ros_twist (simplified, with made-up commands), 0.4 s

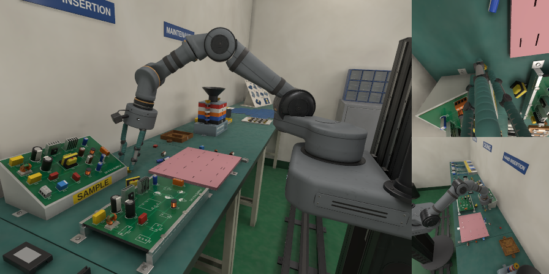R 668 83 31, 22 14 -97, -84 -47 -25, 37. Base. Camera 152 669 353, 36 -89 -28, -92 -39 5

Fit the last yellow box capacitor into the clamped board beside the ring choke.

twist: {linear: {x: 0.006, y: 0.003, z: -0.026}, angular: {x: 0.00, y: 0.02, z: -0.02}}
gripper: {position: 0.028}
cmd_vel: {linear: {x: 0.000, y: 0.000}, angular: {z: 0.000}}
